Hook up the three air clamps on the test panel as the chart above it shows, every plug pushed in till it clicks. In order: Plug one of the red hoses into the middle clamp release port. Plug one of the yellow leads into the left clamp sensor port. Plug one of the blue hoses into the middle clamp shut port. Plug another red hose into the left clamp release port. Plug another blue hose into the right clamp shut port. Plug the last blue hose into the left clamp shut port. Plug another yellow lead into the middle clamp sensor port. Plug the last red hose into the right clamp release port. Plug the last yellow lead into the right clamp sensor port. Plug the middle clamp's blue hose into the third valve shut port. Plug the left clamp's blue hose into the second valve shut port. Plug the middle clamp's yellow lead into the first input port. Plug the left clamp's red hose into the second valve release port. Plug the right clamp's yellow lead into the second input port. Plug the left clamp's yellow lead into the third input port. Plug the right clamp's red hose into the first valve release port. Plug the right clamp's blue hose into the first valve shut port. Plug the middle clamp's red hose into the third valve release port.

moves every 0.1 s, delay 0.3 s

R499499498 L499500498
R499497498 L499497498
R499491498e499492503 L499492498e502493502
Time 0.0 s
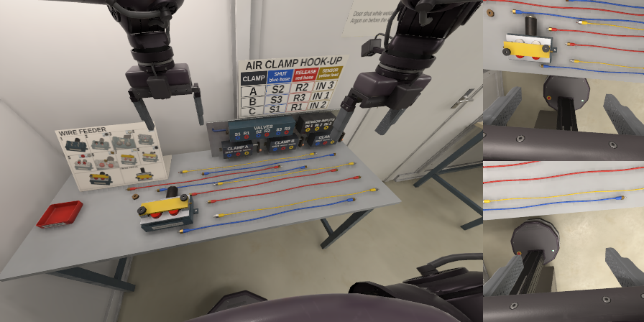C546 R568557325500600500598500519110e596491254 L461557336500600500598500519110e434491262 E489545

R499484498e499484503 L499484498e500485502
R499478498e498478503 L499478498e502480502
R499474498e495477502 L499474498e506479502
R499474499e495477502 L499474499e506480502
R499478499e498479503 L499479498e503481502
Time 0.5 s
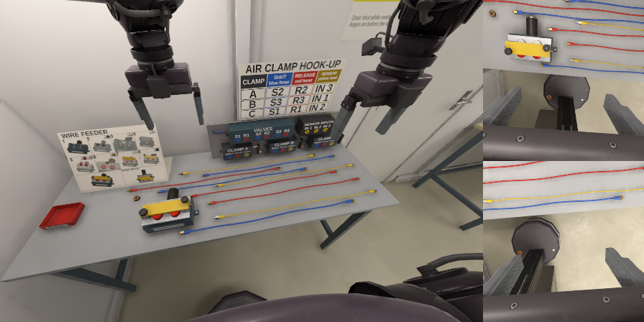C546 R568557325500600500598500519110e596492254 L461557335500600500598500519110e434492262 E489545

R499479499e499480503 L499480498e502481502
R499479498e499480503 L499480499e502481502
R499479498e499479503 L499480498e502481502
R499479498e499479503 L499480497e501481502
R499480498e499479503 L499479498e501481503
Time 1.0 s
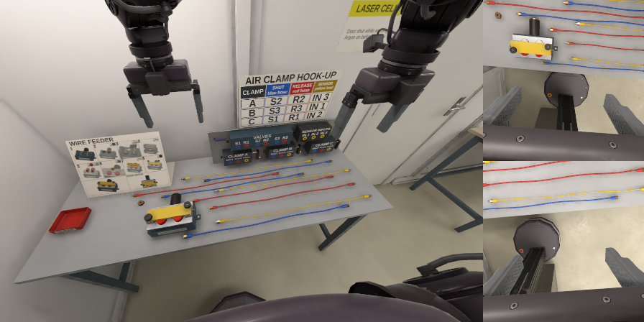C546 R568555325500600500598500519110e595492254 L461555336500600500598500519110e435492261 E489545

R499482498e501480503 L499482498e499482504
R499487498e503484504 L499488498e497485504
R499494499 L499495498
hold
hold
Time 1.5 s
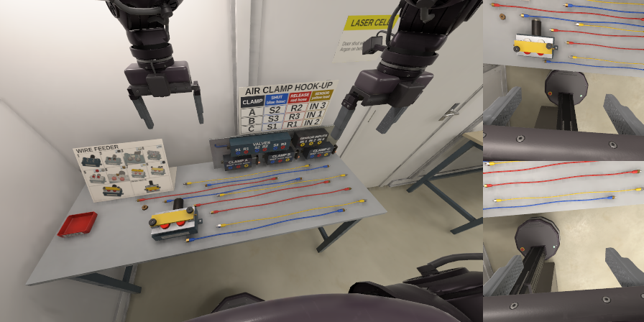C546 R568557325500600500598500519110e596491254 L461557336500600500598500519110e434491262 E489545

R499498498
hold
hold
L499500498
L500502498500502499500
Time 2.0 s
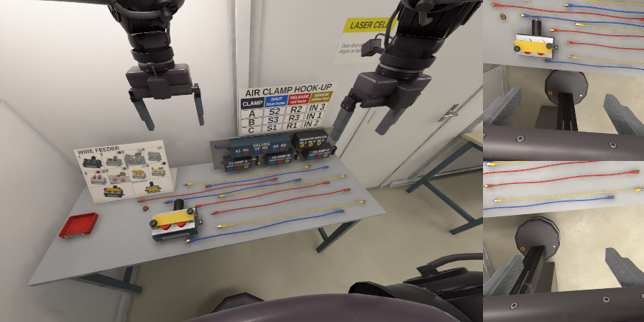C546 R568557325500600500598500519110e596491254 L461557335500600500598500519110e434491262 E489545

L502506498499505499500
L504510498498507499500
L506513497498509498500e497508511
L508515496498511497500e493510513
L509518495497513496500e493511513
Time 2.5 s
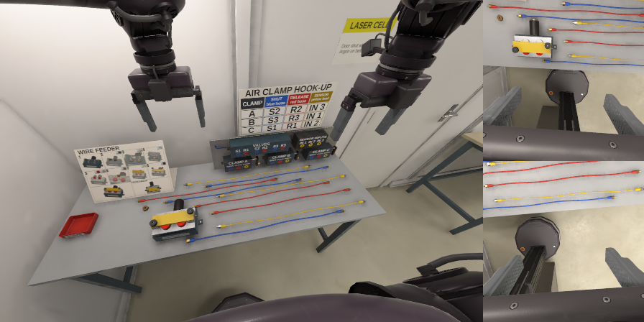C546 R568557325500600500598500519110e596491254 L462560336501600498599499512110e434492263 E489545

L510520494497515496500e493513514
L512522493497517495500e491515515
L515524492497519493500e490517516
L517525492498521492500e489520517
L518525490499523491500e488522517
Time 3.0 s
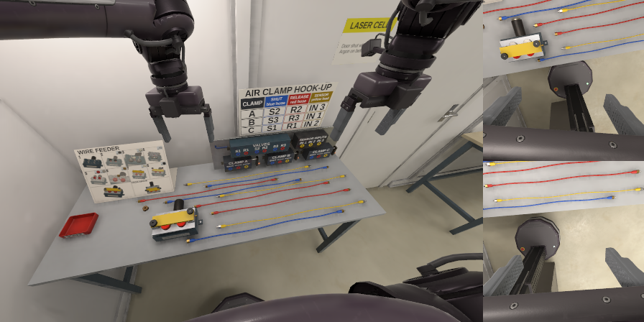C546 R568557325500600500598500519110e596491254 L468570334507599492599492486110e428498270 E489545

L519524489499524490500e487524517
L520524488500524489500e487527517
L520523487501525487500e486530516
L521521487502525486500e485533515
L521519487504525484500e484535513
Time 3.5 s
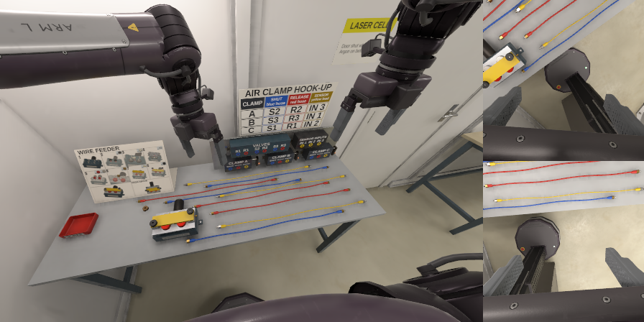C546 R568557325500600500598500519110e596491254 L478583330517597484583477450110e422507276 E489545

L521518487506525483500e483537511
L520515488507525482500e484539509
L518512489509524481500e484540506
L516510491511522481500e483542503
L513508493514520481500e483544499
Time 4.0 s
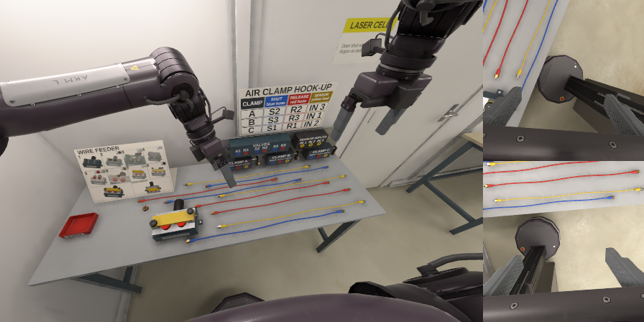C546 R568557325500600500598500519110e596491254 L490594323535591479541464416110e413525283 E489545

L510507496516519481500e482544496
L506505499517517482500e485544493
L502504502519514483500e485543490
L498504503521512484500e485545485
L495504505521509486500e487542482
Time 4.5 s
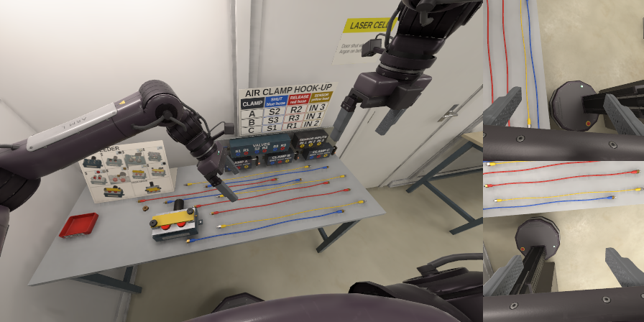C546 R568557325500600500598500519110e596491254 L498599321558580481493482402110e403548284 E489545

L494506507520506489500e489539480
L496505510519502490500e493538480
L499505511517497491500e497540479
L501504512513493491500e501539479
L504502513509489491500e506538480
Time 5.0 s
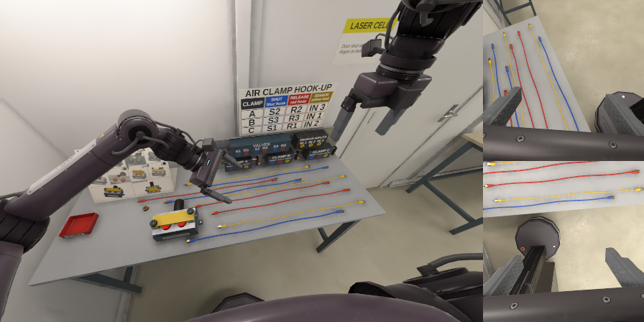C546 R569557325500600500598500519110e596491254 L496602325575567498476524406110e395572275 E489545

L505500514506486490500e510538479
L503499515503483489500e512537478
L498500517500481489500e514536476
L492501517497479489500e516534475
L485504517496477490500e516531472
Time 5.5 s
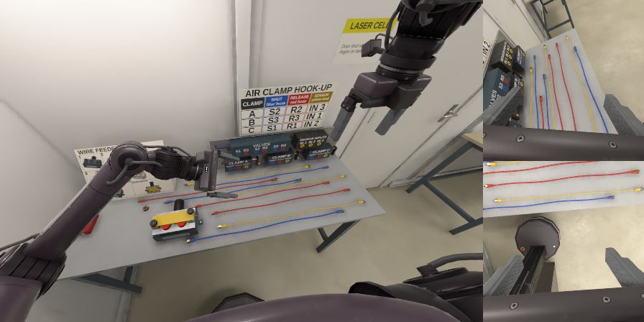C546 R568557325500600500598500519110e596491254 L498604333582551525500544410110e396593263 E489545

L478507516495476490500e516529469
L472511514493476491500e516526468
L465516511492476492500e516522467
L461519508492476493500e516519466
L457523504490476494500e516516466
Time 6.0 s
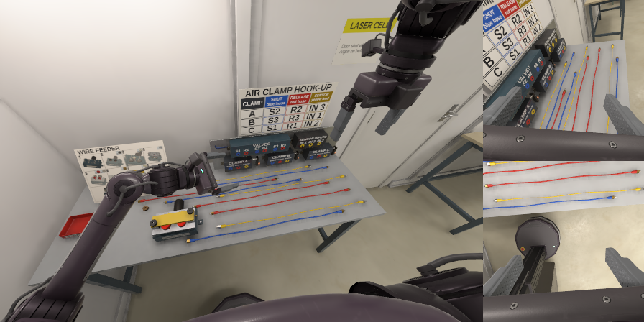C546 R568557325500600500598500519110e596491254 L488607343572538558549531419110e406614244 E489545

L454526499489476495500e516513466
L453528494489476496500e516511466
L453530490489477497500e515508467
L452532485489478498500e514506469
L453531481489479498500e513503470
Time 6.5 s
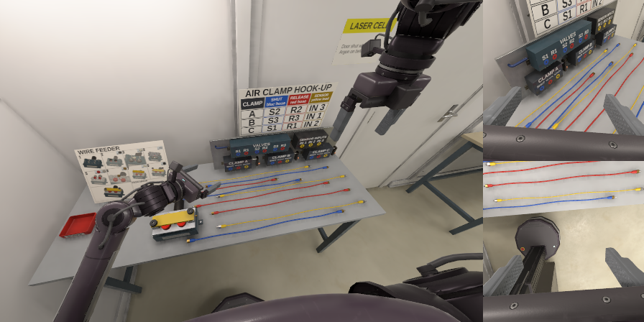C546 R568557325500600500598500519110e596491254 L464621345545545577583510446110e414622224 E489545

L456530477489480498500e513501472
L459528475489482499500e512499474
L461528473489483500500e511499477
L464525472490485500500e510498478
L468522472491486500500e509497480
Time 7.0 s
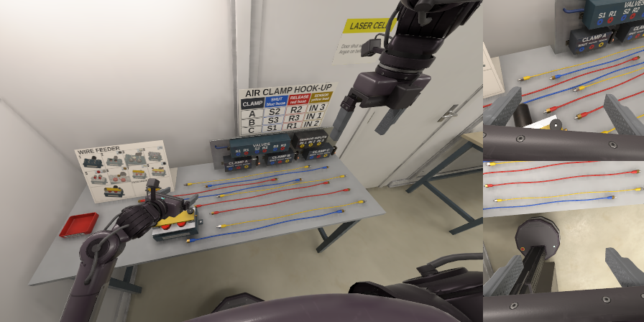C546 R568557326500600500598500519110e596491255 L441636336519559578597499477110e420623210 E489545

L471519473492487501500e507496483
L475517474492488501500e506497485
L479514476493490500500e506497488
L482511479494492500500e505497490
L486509483495494501500e503497492
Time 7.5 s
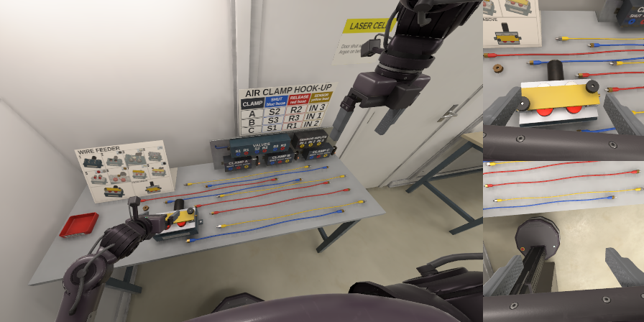C546 R568557326500600500598500519110e596491255 L423649321498572569600498505110e426622197 E489545

L489506487497495501500e502498494
L493504490498497500500
L496502494499498500500
hold
hold
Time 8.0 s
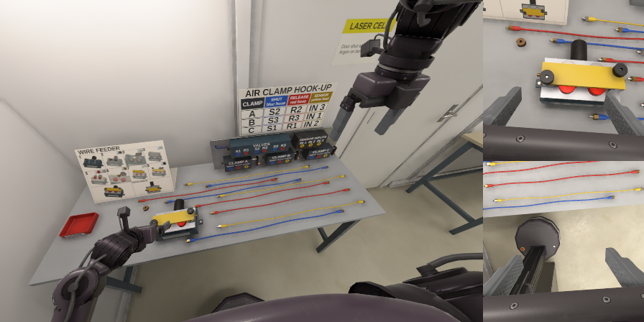C546 R568557326500600500598500519110e596491255 L415655312489579561598500518110e428620191 E489545

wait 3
L500499498
hold
L500499498
hold
hold
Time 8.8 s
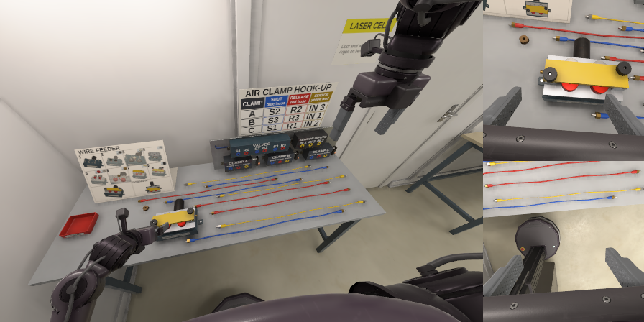C546 R568557326500600500598500519110e596491255 L414655311488579561598500519110e428620190 E489545

hold
R499500499500499500500
R499501499500498501500
R499502499501496502500
R499504500501494503500
R498506501501492504500e511509505
R498507501501490505500e514512507
R497508501501488506500e516514506
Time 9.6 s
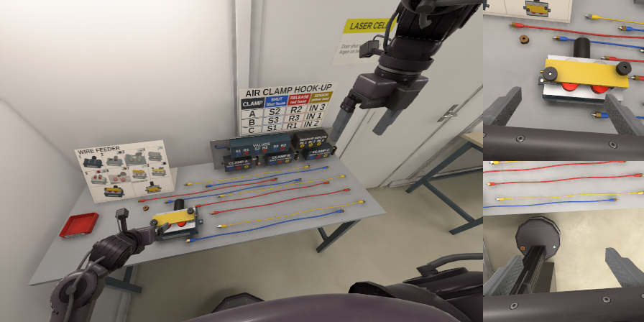C546 R568558326498600501597502524110e597492255 L414655311488579561598500519110e429620190 E489545

R495509502502486507500e517515506
R494510503503485508500e518518506
R493511503504484508500e519521505
R492512503505482509500e521525506
R490511503506481510500e521528506 L500499499
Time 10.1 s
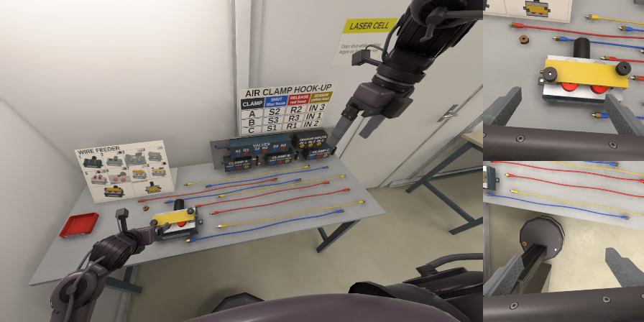C546 R566563328485599501587513547110e607501258 L414655311488579561598500519110e428620190 E489545

R489511504508481511500e521531505
R488511504509480512500e521534504
R486510504511479513500e520537505
R484510504513480513500e518540504
R483509505515481513500e516544504
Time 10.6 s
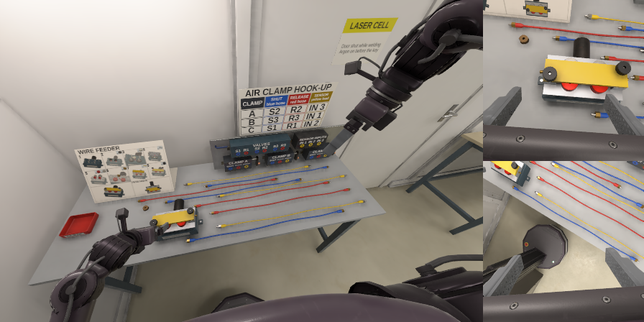C546 R561569330467594505564519574110e616513260 L414654311488579561598500519110e428620190 E489545

R482506505516481513500e514545503
R482505505517481514500e511546502
R482503505519483514500
R482501505521485514500
R482499505523486514500
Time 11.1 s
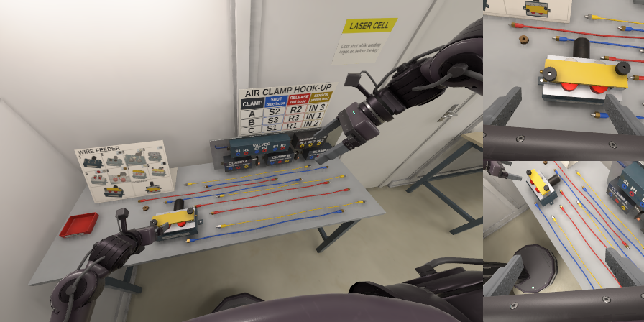C546 R552574334442581511527507596110e626536262 L414655311488579561598500519110e428620190 E489545

R482497506524488513500e497549497
R484495506524491513500e493548495
R486496507523494512500e489550495
R488501510520498511500e485549495
R490515515514505509500e481548492
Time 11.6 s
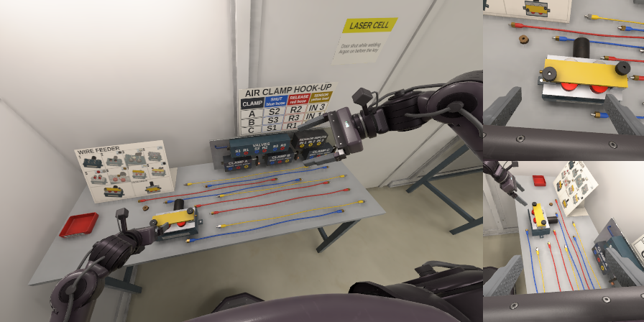C546 R543574338420556521504469595110e627565261 L414654311488579561598500519110e428620190 E489545

R490532519504513506500e478548489
R491546520495519504500e475545487
R492552519490522503500e474540484
R494553516489523503500e475534481
R499551513488524503500e475530478
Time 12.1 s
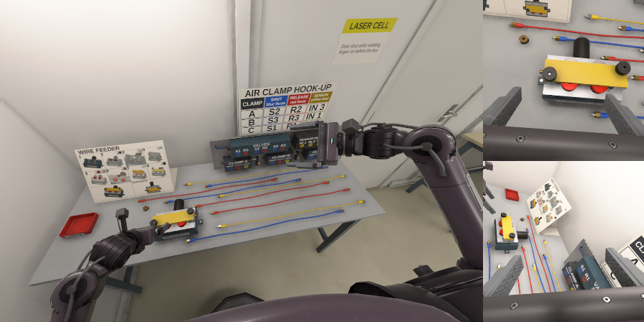C546 R537584347415535540519449584110e618592257 L414655311488579561598500519110e428620190 E489545

R504549509487525503500e476525477
R509547506487526502500e478521475
R513547501486526502500e478517475
R515545496485525502500e479514475
R515543491485523502500e480511476
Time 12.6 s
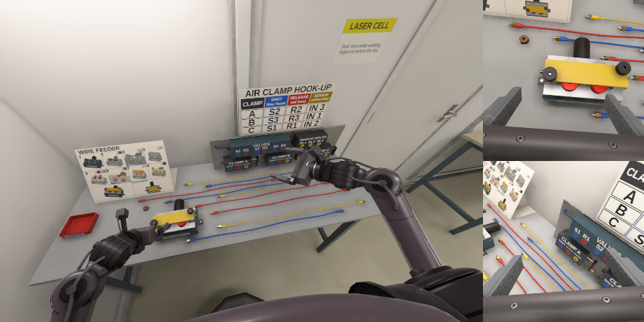C546 R538615355440544567561472574110e602612243 L414655311488579561598500519110e428620190 E489545

R515540486486521501500e481509477
R514538483486520501500e482507478
R513534481487518500500e483505481
R511530480488516500500e484504483
R509526480489514500500e486503486
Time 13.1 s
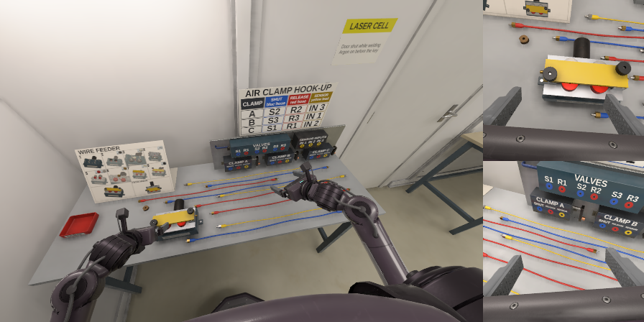C546 R545636351466560573586490549110e593617232 L414655311488579561598500519110e428620190 E489545

R507522481490511500500e488502488
R506517483491509500500
R505513485493508500500
R504509489495506500500
R502506493497503500500
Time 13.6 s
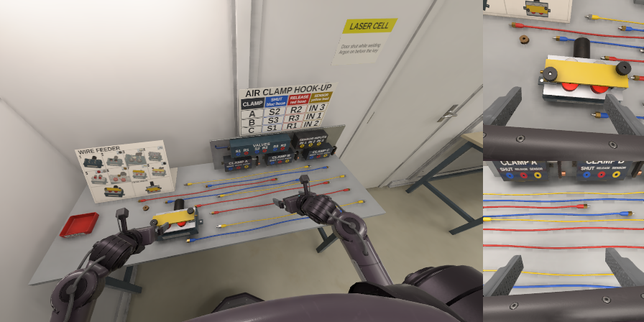C546 R551652341485576564597499525110e584620222 L414655312488579561598500519110e429620191 E489545

hold
R500500498
hold
hold
hold
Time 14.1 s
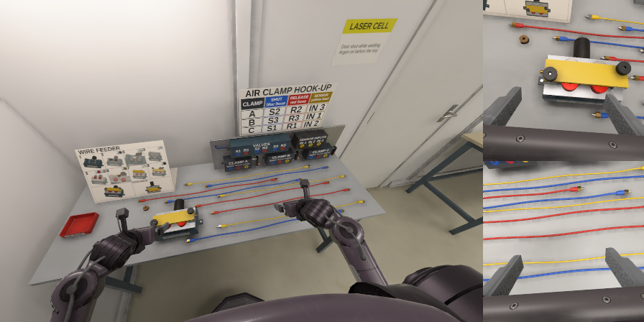C546 R551655337489579560598500519110e583619220 L414655312488579561598500519110e429620191 E489545

hold
hold
hold
R500499498
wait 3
B501499500
B505495500
R501499500 B512488500
B520480500
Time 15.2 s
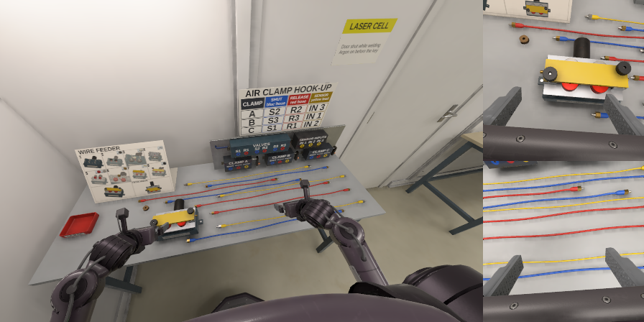C546 R551655337489579560598500519110e583619220 L414655312488579561598500519110e429620191 E489545

B528472500
B534466500
B539461500
B542457500
B545455499
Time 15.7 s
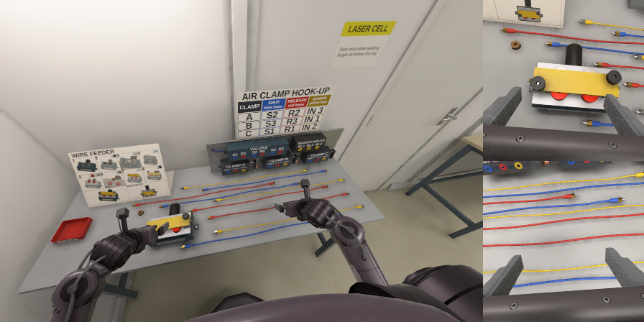C545 R552654338489579561598499519110e584619222 L415655312489578561598499519110e430620193 E489545

B546454499
B546454500
B545455500
B543457500
B539461500
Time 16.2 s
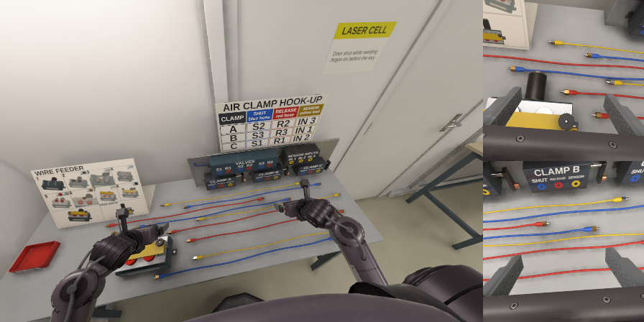C546 R551655337489579560598500519110e585619223 L414655312488579561598500519110e431620194 E489545

B533466500
B527472500
B521480500
B513487500
B506494500
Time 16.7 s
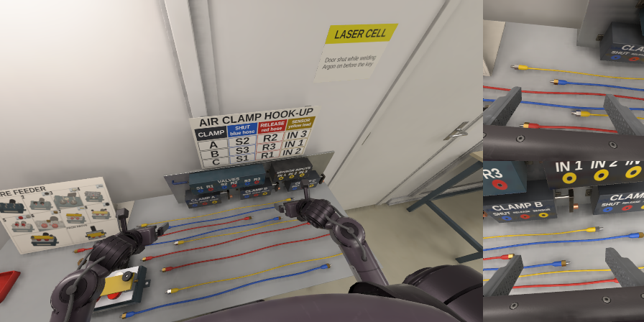C546 R551655336488579560598500519110e582619218 L414655311488579560598500519110e428619189 E489545

hold
hold
hold
hold
hold
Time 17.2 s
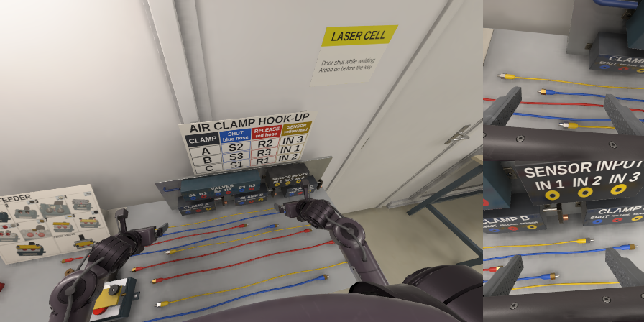C546 R551655336488579560598500519110e583619219 L414655311488579561598500519110e428619189 E489545

hold
hold
hold
E501501
E511515
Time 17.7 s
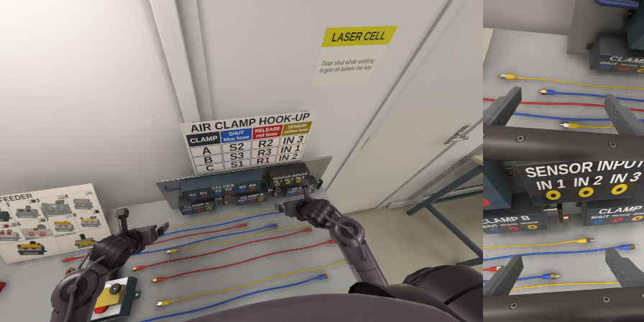C546 R551655337489579560598500519110e583619220 L414655312488579561598500519110e428620191 E489545

E528538
E542557
E542557
hold
hold
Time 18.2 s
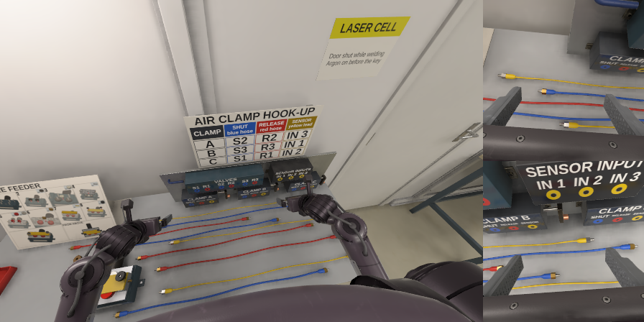C549 R556653336491579561599500515110e583618217 L418653316491579561599500515110e427618195 E491549

hold
hold
hold
hold
hold
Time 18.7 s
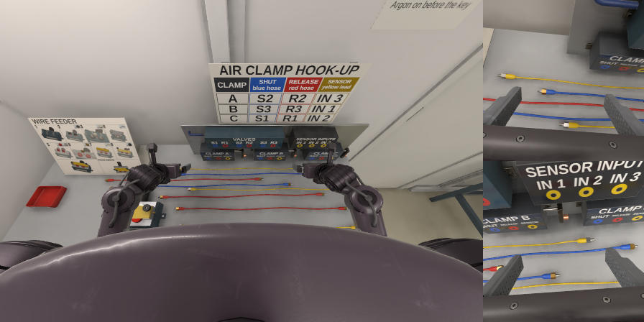C560 R571650329500579561600500500110e580614208 L431650330500579562600500500110e423615209 E500560

R498500499500502500460 L500500497500498500460
R496501500499504500460 L501501495499496500460
R493503500498507500460 L501503491498493500460
R489505501498510501500 L502504488498489499460
R484506500498514501500 L502506484497486499460
R481507499497516501460 L503508480497484499460
R482509499496517501460 L504509479496483499460
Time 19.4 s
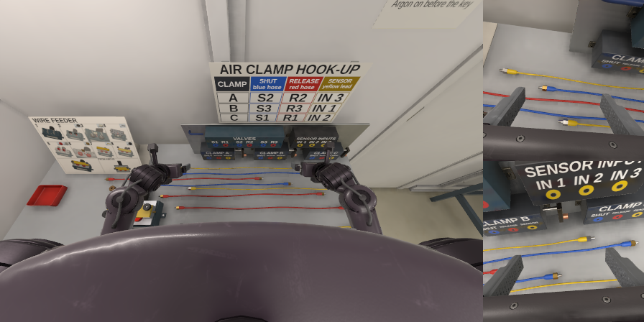C560 R569651330505580560600500492109e583614210 L432651328495580560600500509086e420612206 E500560

R482510499496518501460 L503509479496482499472
R482510499496518502462 L502509480496482499500
R481509499496517502500 L501509479496482499500
R480509499496517502500 L501509478497482498500
R481509499497517503500 L502509477497482497500
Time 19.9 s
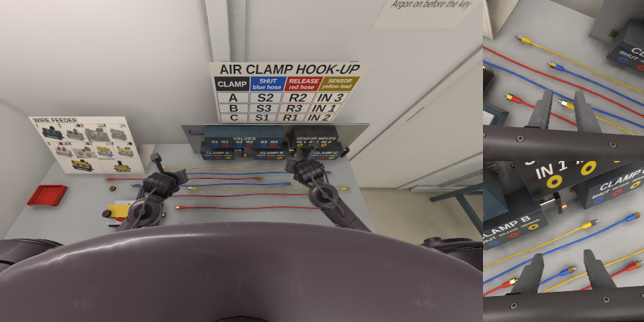C560 R559656330521584550592500461038e601609233 L434656317480584550592499539022e398603214 E500560

R479509499497517503500 L503509477497483497500
R479508499497517503500 L504509477496483498500
R480508500497517503500 L504509478496483497500
R480509500497517503500 L504508478497482497500
R480509500497517504500 L505509477497482497500
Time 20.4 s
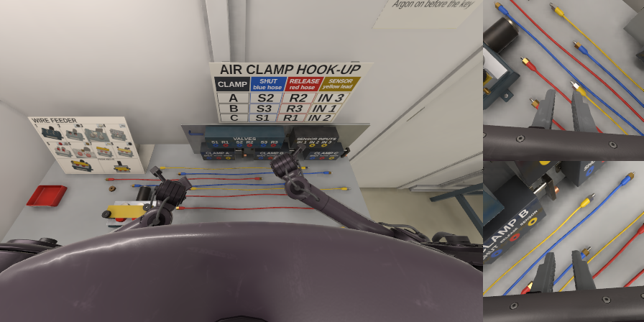C560 R550661330531588537576501436022e598610250 L435660306470588538576498565022e388596229 E500560

R481509500497517504500 L504509479497483497500
R482508500498517504500 L504509479498483496500
R482508501499517504500 L503508479498483496500
R482509500499517504500 L504508479498483496500
R483508501499517504500 L503508480499483497500
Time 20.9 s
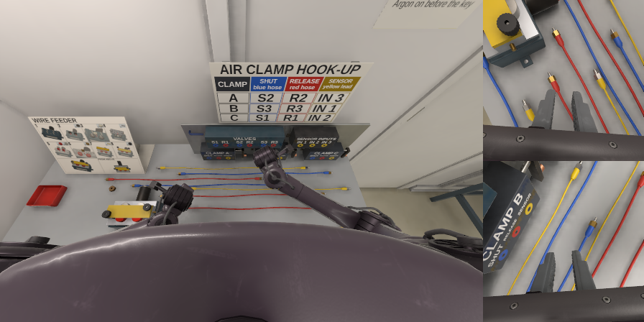C560 R539666331535591521551500414022e585614260 L436666295465591521550499586022e388597234 E500560

R484509501499516504500 L503510482499483497500
R484512501499515504500 L503512482499484497500
R485516501499513503500 L503516483499487497500
R487520500500510502500 L502519485500490497500
R490521500500507502500 L503521488500493498500
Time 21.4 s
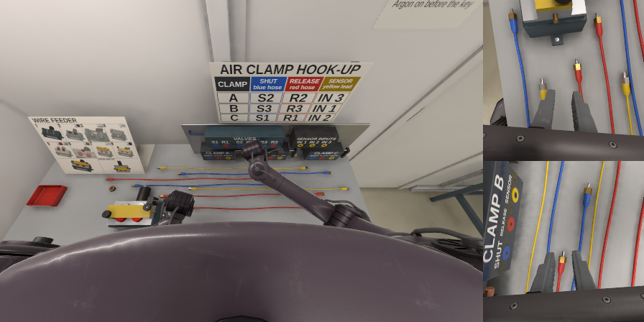C560 R528672332532594506518500402022e568617265 L438672283468594506516500599022e392601229 E500560

R493520499500505502500 L502520490500495499500
R496515499500503501500 L501515493500497500500
R498509499501502500500 L501509496500498500500
R499503500 L501504498
hold
